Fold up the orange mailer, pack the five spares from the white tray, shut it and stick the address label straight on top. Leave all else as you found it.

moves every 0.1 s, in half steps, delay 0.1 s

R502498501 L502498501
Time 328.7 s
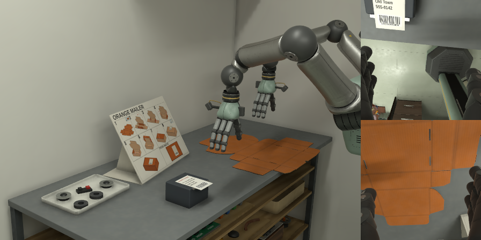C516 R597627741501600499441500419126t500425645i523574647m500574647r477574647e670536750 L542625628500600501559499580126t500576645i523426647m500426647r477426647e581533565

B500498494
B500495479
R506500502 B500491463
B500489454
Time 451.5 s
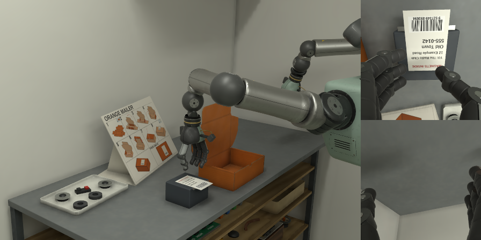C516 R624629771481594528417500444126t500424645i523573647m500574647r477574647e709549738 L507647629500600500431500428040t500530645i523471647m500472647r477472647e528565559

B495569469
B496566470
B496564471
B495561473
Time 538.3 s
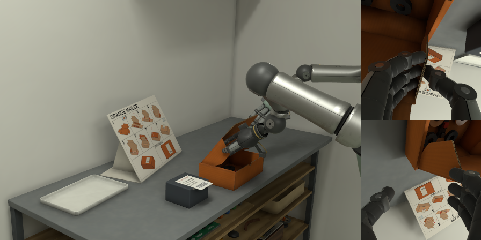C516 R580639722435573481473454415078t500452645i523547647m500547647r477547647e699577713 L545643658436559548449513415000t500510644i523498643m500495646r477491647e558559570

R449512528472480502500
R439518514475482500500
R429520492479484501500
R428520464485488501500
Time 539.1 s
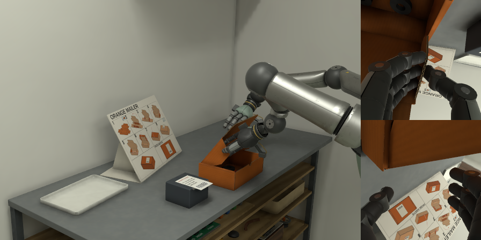C516 R553647717442563448491432427079t500451645i523548647m500548647r477548647e662581711 L545643658436559548449514415000t500510644i523498643m500495646r477491647e558559570

R481522460
R498518480
hold
hold
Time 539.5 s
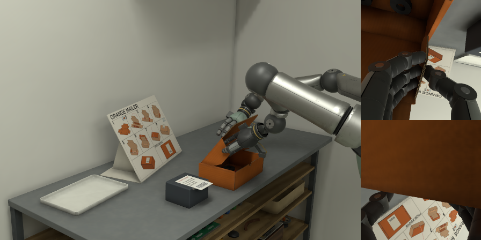C516 R547652708442563448491432427079t500451645i523548647m500548647r477548647e659584710 L545643658436559548449513415000t500510644i523498643m500495646r477491647e558559570

hold
L491500501499506504500t500485493i500506497m500512494r500510496
R501498496 L486500506494512506500t500493497i500503499m500505498r500504498
L487498502491510508500t500501500i500500501m500499500r500499500
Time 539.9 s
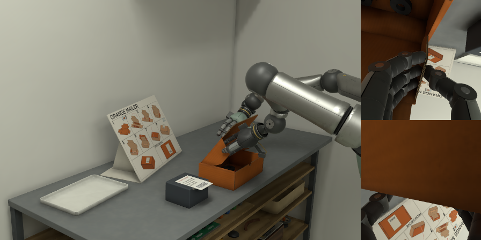C516 R547652708442563448491432427079t500451645i523548647m500548647r477548647e659584710 L545643658436559549447512416000t500510644i523498643m500495646r477491647e558559570

L492498498493508508500i500499500
Ri500501500 L499496496494508506500m500499500r500499500
L499496491492508506500t500501500i500499499m500499500r500499500
Ri500501500 L499494491492508506500t500502500i500499499m500498500r500498500
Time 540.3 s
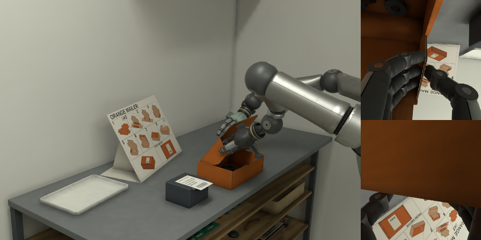C516 R547652708442563448491432428079t500451645i523548647m500548647r477548647e659584710 L543643658437559550441504420001t500512645i523496644m500493647r477490647e558558569

L501492492494506506500t500506500i500495500m500493500r500494500
L510484489t500509500i500488501m500488500r500491500
L518472483t500511500i500483502m500487500r500489500
L530456472499500496500t500509500i500485502m500489500r500491500e507466483
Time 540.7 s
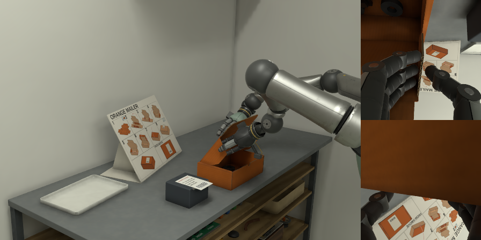C516 R547652708442563448491432428079t500451645i523549646m500548647r477548647e659584710 L543641657436559550437498422012t500517645i523489644m500487647r477485647e558556568

L534448460496500492500t500499500i500498501m500499500r500500499
Ri500499500 L507462446496504486500t500497500m500503500r500503500
L475482435498508480500r500504500
L464494442500510481500
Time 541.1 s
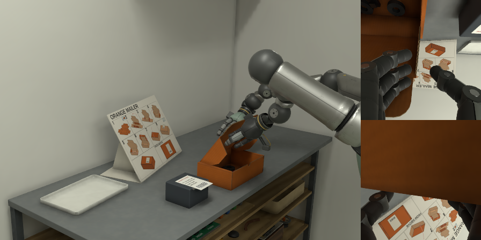C516 R548652708442563448491432428079t500451645i523549646m500548647r477548647e659584710 L548632649441563550436500423023t500521645i523480646m500480647r477480647e557549559

R499500496 L476498457500508485500t500499500m500502500r500502500
R503512499 L507496471495504484500t500495500i500503501m500505500r500505500e489500455
R504526499i500499501 L538494481490504480500i500504501m500505500r500506500e502488480
R504538499 L558494483487504475500t500495500i500505500m500505500r500506500e505488491
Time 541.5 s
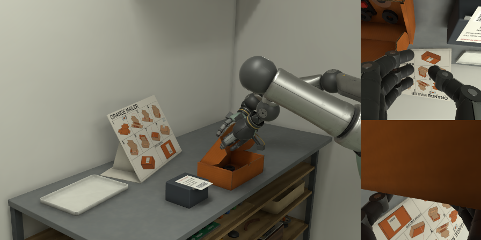C516 R547653708442563448491432428079t500451645i523550646m500548647r477548647e659585710 L544631639452571552432508427018t500519645i523482646m500483647r477483647e550550540

R503544499 L564494485486504470500t500495500i500506500m500505500r500506500e505490497
R501546496i500493501 L566494503485504470500t500495500i500506500m500505500r500506500
R502544494i500491501 L567496528484502472500t500495500i500505500m500505500r500506500
R501542498i500489501 L564500556483500474500t500495500i500506500m500505500r500506500
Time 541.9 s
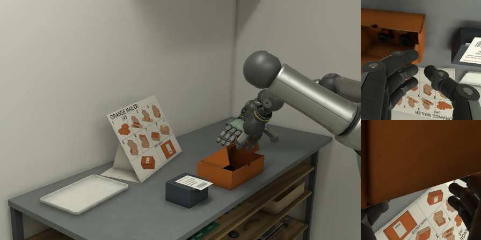C516 R547661708442562447491431428079t500451645i523555647m500548647r477548647e657589710 L558631637470584545432514428006t500513645i523488647m500489647r477490647e552547540

R503538499i500496501 L560500576485502476500t500495500i500506500m500505500
R503528497t500504500m500498500r500498500 L556500581486502479500t500499500i500501500m500501500r500501500e533508593
Rt500505500m500497500r500497500 L555500579488500479500t500494497i500504498m500504498r500504498e541508593
Rt500504500i500490501 L556500579488500479500t500487494i500507497m500508497r500507497e548514593
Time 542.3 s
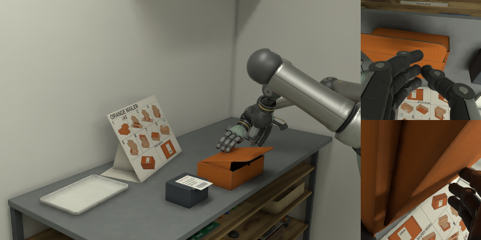C516 R547668708443562447491431428079t500451645i523560646m500547647r477547647e656593709 L572631652486593534434517427000t500509645i523494647m500493647r477496647e558548559

Ri500489501 L555502577488500479500t500481490i500510495m500512495r500510495e552518592
L554508574489500482500t500487493i500505497m500509496r500505497
L549518568491500482500t500495498i500499501m500507498r500499501
Ri500491502 L537540541494500487500t500502500i500494503m500504498r500494503
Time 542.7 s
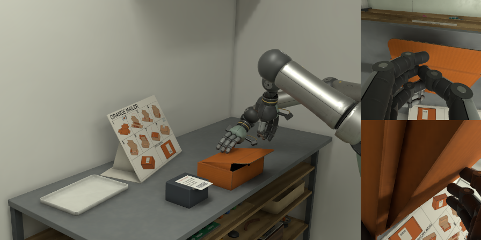C516 R547668708442562447491431428073t500454645i523560645m500545647r477545647e656593709 L585632670501597524437520425000t500504643i523502643m500492648r477504643e569551579

L520562515497500495500
L509572499t500501500m500504498
L507570492
L507560492
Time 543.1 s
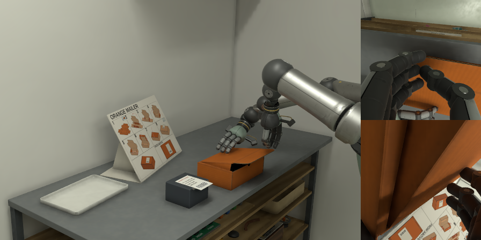C516 R547668708442562447491431428073t500454645i523561646m500545647r477545647e656593709 L590645676507598520438520424000t500507644i523497646m500493647r477499646e573560587

Ri500491501 L504544493500500500500
R499502496502502501500i500490501m500499500r500499500 L503524497
Ri500492501
Ri500495501 L501498496
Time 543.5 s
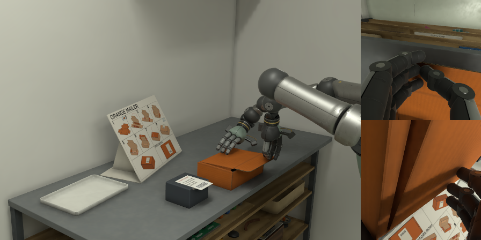C516 R547668708442563448491432428073t500454645i523556646m500545647r477545647e656593709 L591655675507598520438520424000t500507644i523496646m500493647r477498646e571566589

Rt500499500i500496500m500501500r500501500
Rt500498500i500497500 L501500496
R502500494r500502500 L507510490500502500500
R504500495m500501500 L515522486m500504499e498508499
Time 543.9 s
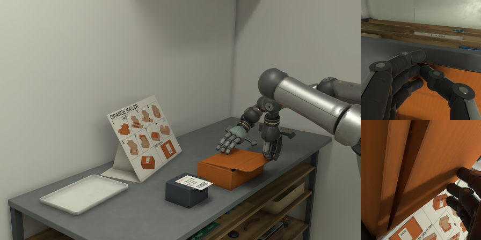C516 R547668708442563448491432428074t500453645i523556646m500545647r477545647e656593709 L591655675507598521438520424000t500507644i523496646m500493647r477498646e571566588

R504500495t500499500m500501500 L515532486500502500500e497514501
R506498496500502500500 L510536489e496524505
Rm500501500 L504540493e499526508
R504498495 L501544496t500491496i500503499m500507497r500503499
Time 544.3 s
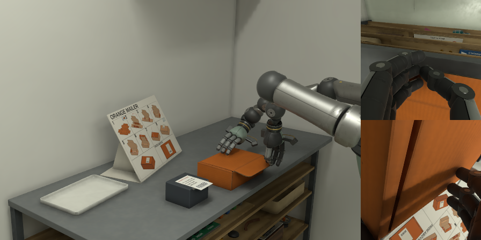C516 R548668708442563448490432428076t500452645i523555646m500546647r477546647e657593710 L594661673507598521437521425000t500507644i523496646m500493647r477499645e570569588

R504500495 L499548496t500484492i500507497m500512495r500506498
R504500495500502500500t500501500 L499546496t500481490i500509496m500513494r500507497
R504498495t500502500 L499540497m500514494
R506496496m500499500 L499534496
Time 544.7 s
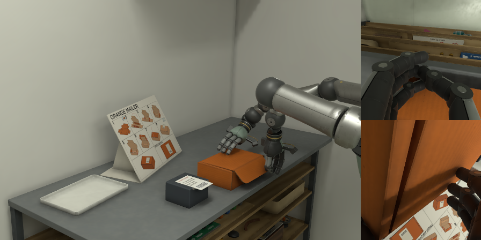C516 R548668708442563448490431428077t500451645i523555646m500546647r477546647e658593710 L594670673507598521437521425000t500503643i523502643m500492648r477505642e570574590

R501486496502502501500t500501500i500499500m500499500 L499520497r500500501
R497476497t500499500i500501500m500501500 Lt500490494i500499501m500514494r500497502
R497466497t500498500r500501500 Lt500496497i500495502m500510496r500494503
R499462496i500502500m500502500r500502500e501478498 Lt500502500i500493503m500507497r500491504
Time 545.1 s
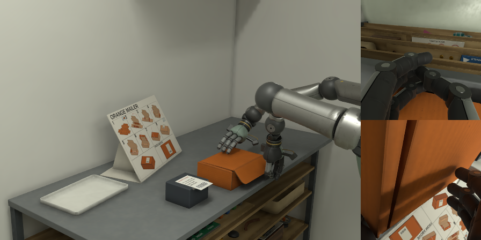C516 R548666708442563449490432428076t500452645i523555646m500546647r477546647e658592710 L594675673508598520437520425000t500501642i523505642m500490648r477507641e570577590

R501464496m500502500 Lt500504501i500493503m500505498r500491504
R504470493t500499500i500500499 L496496499
R509478490i500499500 L496490501
R512482489i500498500 L492484504r500497502
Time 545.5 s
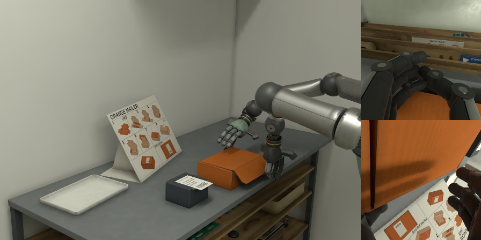C516 R548660707441563449490432428081t500449645i523556646m500548647r477548647e660588711 L594675672508598520437520425000t500506643i523498645m500492648r477501644e570577590

R509488490i500498500 L490478505
Rt500501501i500497500 L487472508
R504498493t500502501i500497500 L481462515
Rt500503501 L476454517502500501500m500504499
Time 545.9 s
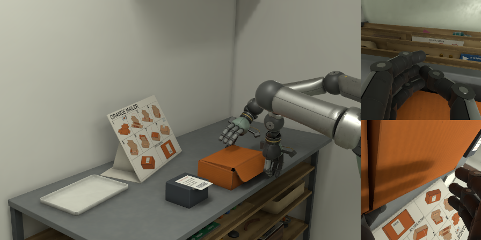C516 R550658707441563449491432427083t500447644i523554646m500548647r477548647e662586711 L593672673508598520437520425000t500507644i523497645m500492647r477500645e570575590

L472448521505500504500
R502498492t500504500 L470446522508500509500
L472448521508500509500e514468502
Rt500504500 L475454519508500509500
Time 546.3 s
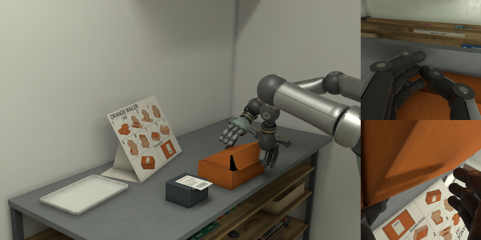C516 R550658707441563449490432427082t500448645i523552646m500548647r477548647e662586711 L588662678505597523436520426000t500507644i523497645m500493648r477500645e571570590

L476470517
L479486514
L487494508
hold
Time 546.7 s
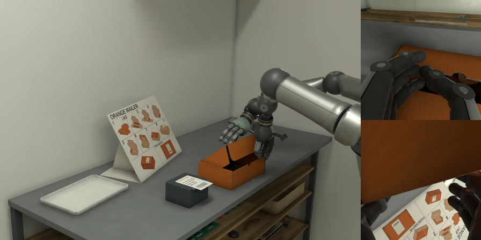C516 R550658707441563449490432427081t500449645i523552646m500548647r477548647e662586711 L583656681501597525435520426000t500507644i523497645m500493648r477500645e573566590

Lt500498499
Ri500499501 L498494499
hold
R506504496500502500500i500498501 L499496497
R512512495500506500500 L501496496502504501500
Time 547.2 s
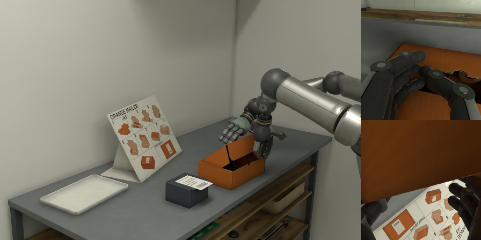C516 R550658707441563449490432428081t500449645i523553646m500548647r477548647e662586711 L583656682501597525435520426000t500507644i523497645m500493648r477500645e573567591

R512520495 L504496495
R508528496 L503496497500502500500
R504530495i500493500 L504498495
R502534494i500491501 L507498492
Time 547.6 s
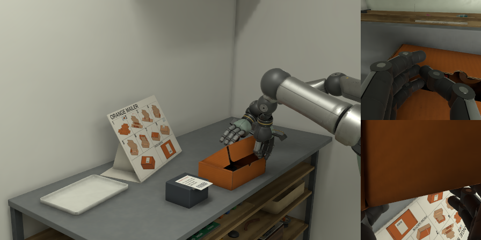C516 R551660707439562450489431429078t500452645i523559646m500548647r477548647e664588712 L584656681502597525434520428000t500507643i523497645m500493648r477499646e573567590

R501532496t500499500i500488501 L507496490
R502528494i500485502 L507494490
R501520496503502499500t500499500i500484501 L513492485
R504518495t500499500i500483501 L521490481499500497500
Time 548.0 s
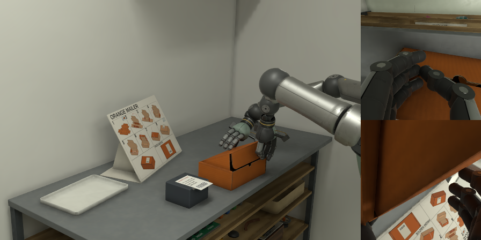C516 R550664707440562450489431428079t500451645i523558645m500548647r477548647e662590711 L586656679502597525434520428000t500507643i523497645m500493648r477498646e572566589

R503518497t500499500i500484501 L516482484496500494500
R501520498t500499500i500485501 L506472494496500494500
R501522498t500499500i500485501 L487472508494500494500t500498500
R501524496 L467480523494500492500
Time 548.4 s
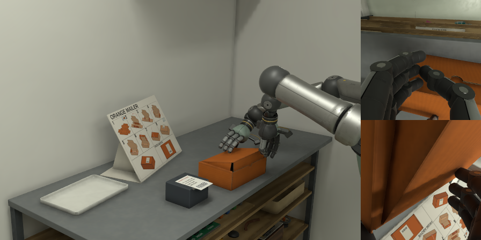C516 R550666707441563450488431428080t500450645i523554646m500548647r477548647e661591711 L588652677505597523435520427000t500507643i523497645m500493648r477498646e571564588

R499520497i500485501 L448496519
L432514501m500504498
L445526495500500500500
Ri500486501 L473534498
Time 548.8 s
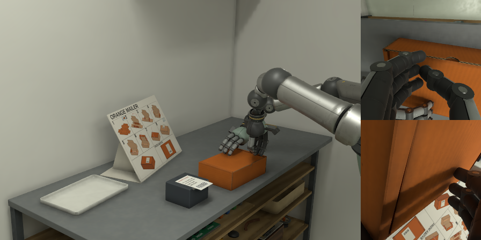C516 R550669707441563450488431428081t500449645i523552646m500548647r477548647e661593711 L576653680508598520435521427000t500506644i523497645m500492648r477498646e574566591

R501506498 L493532502
R501506498i500486501 L500526500
L501514498t500499499
Rt500501501 Li500499501
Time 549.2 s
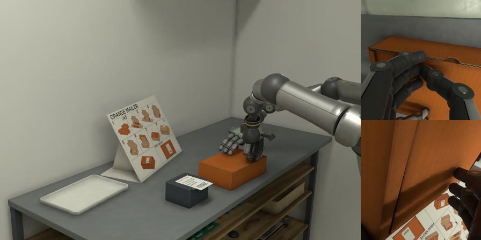C516 R550669707440562450488431428081t500449645i523552646m500548647r477548647e661593711 L574659681508598521435521427000t500506644i523498645m500492648r477498646e573571592

hold
hold
R499486497t500500501i500488501m500502500r500502500 L499482496
R498464499503504499500t500501500i500492501m500499500r500499500 L498458493r500499500e510472501
R498438499t500506500i500499500m500497500r500498500 L490444484498508508500t500504500i500495501m500499499r500494500
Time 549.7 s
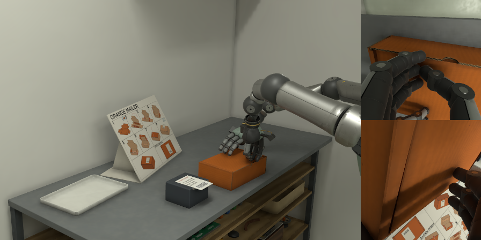C516 R550668707441563450488431429082t500448645i523549647m500548647r477548647e661592711 L574658681509598520435521427000t500507644i523497646m500493647r477498646e573570592

R501422496502504501500t500502500i500503500m500499500r500499500 L481448473496516513500t500513501i500486501m500490500r500485501
R504418499503504499500i500503500 L474466464493524517500t500518501i500481501m500484500r500482501
R505424504504504495500t500500499i500499500m500498500r500499500e504454499 L467484460490528518500t500516501i500484500m500485500r500484500
R510446503509506486500t500504500i500495500m500495500r500495500 L465494459489528520500r500490500
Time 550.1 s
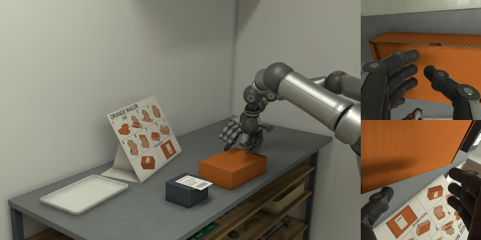C516 R550653708439564452486432428078t500451645i523547647m500547647r477547647e665585712 L570648676502599516426513434013t500516644i523486647m500485647r477486647e575561590

R516472503514508475500t500507500i500491500m500491500r500492500 L463496459491528520500t500504500m500496499
R521490500516510471500t500510500i500489500m500489500r500489500 L465494459491528520500
R521496499516512471500t500510500i500489500m500489500r500489500 L465494459489528520500
R523500501516512469500t500509500i500489500m500489500r500488500 L465494459489528520500
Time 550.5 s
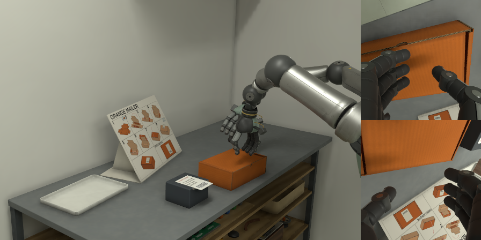C516 R553646709447576462471442424065t500456645i523539647m500539647r477540647e664575711 L562647668490599510413496451031t500525645i523476646m500476646r477477647e575555587

R520498502516510471500t500510500i500488500m500488500r500488500 L467496458491528520500
R518498502516510471500t500511500i500488500m500488500r500488500 L465496457491528520500e492488485
R519500500516512469500t500512500i500494500m500495500r500495500 L465494459491528520500
R519500500516512471500t500506500i500496500m500496500r500495500 L465494459491528520500
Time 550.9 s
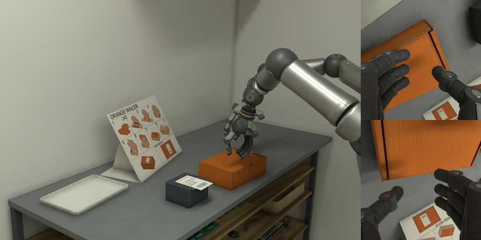C516 R558647711463590475454459421040t500467645i523525647m500525647r477526647e658567707 L553647659477597507406479472031t500525645i523476646m500476646r477476647e574550583

R521500500516512471500t500506500 L465496457491528520500e489488482
R521500500516512471500t500503499i500497499 L470496457491526520500e482494477
R517500499516510471500t500507498i500496499m500496499r500497499 L472498455493528521500e481490473
R517500499515510473500t500501500i500499500m500499500r500499500 L471498453495528522500
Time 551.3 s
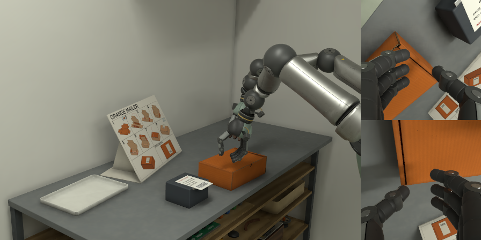C516 R563648712482598488440480423029t500475645i523521647m500522647r477521647e648561701 L545646651463593507407464494031t500525645i523476646m500476646r477476647e571546577

R515500499511508478500t500501500i500501500 L472498449497528522500
R511500499506504487500m500501500r500501500 L479498447500528521500
R505500497504502495500 L484500446501528521500e474490452
L486502447503528522500e465502447
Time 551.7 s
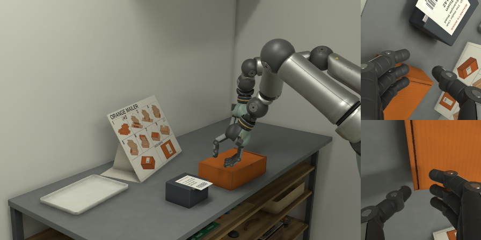C516 R566648713497600497434496425026t500477645i523521647m500520647r477520647e639559694 L539646640451586515415449515031t500525645i523476646m500476646r477476647e568541568

L487504443505528523500e464504442
L490504440508526521500e462508435
L494504441508526520500e454520426
L496506442508528520500e448534414
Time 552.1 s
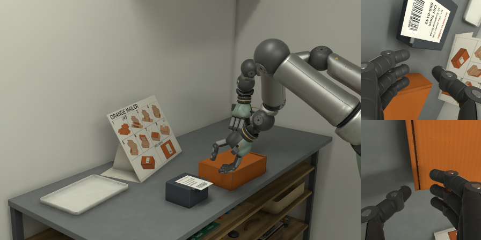C516 R566648713498600498433497425026t500477645i523521647m500521646r477521646e639559694 L535646629442575530430434529031t500525645i523476646m500476646r477476647e560541555

L498508441510528520500e447546399
L499508439512528521500e449560378
L498508441510526520500e453574352
L498506449510522516500e469582349
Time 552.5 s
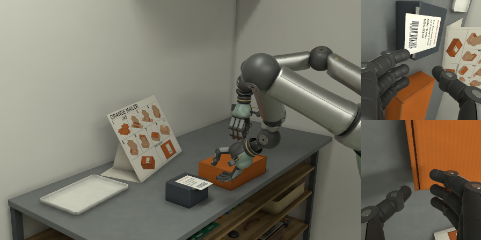C516 R566648712498600498433497425026t500477645i523521647m500521646r477521646e639559694 L534648617439563548448423537031t500525645i523476646m500476646r477476647e549550533

L500506456508520513500e488586349
R503498499 L501500471507514511500e500570389
L500496487e502538448
L500496500501502503500
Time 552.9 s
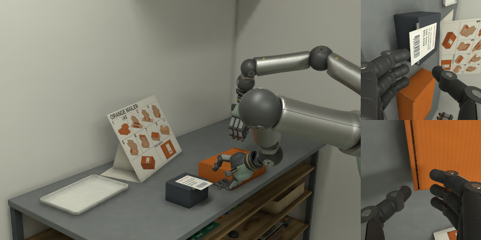C516 R566648712498600498433497425026t500477645i523521647m500521646r477521646e639559694 L534648607441554560462416538031t500525645i523476646m500476646r477476647e546567503

hold
hold
hold
hold
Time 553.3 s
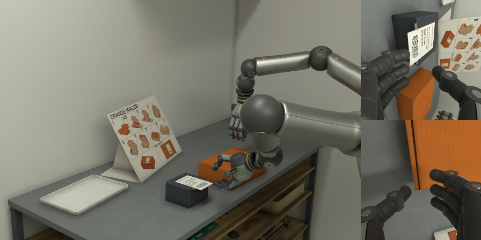C516 R566648713498600498433497425026t500477645i523521647m500521646r477521646e639559694 L533648607440553561463415538031t500525645i523476646m500476646r477476647e546568501

L504500501
hold
hold
hold
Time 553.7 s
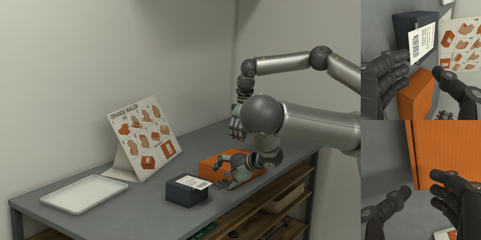C516 R566648712498600498434497425026t500477645i523521647m500521646r477521646e639559694 L534648608441553561463415538031t500525645i523476646m500476646r477476647e546568501

L502500501r500501500
L501512504504502506500t500497500i500504500m500503500r500504500e496538486
L498526508510502509500t500498500i500501500m500501500r500501500e493576475
L492532506511500510500t500493498i500503499m500503499r500503499e493584481
